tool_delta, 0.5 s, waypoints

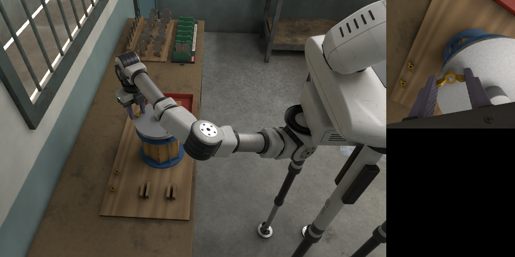R -204 779 807, 0 100 0, 77 0 64, 39. Camera 1829, 1 73 68, 100 -1 0

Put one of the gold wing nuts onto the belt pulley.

R501499502500500501511
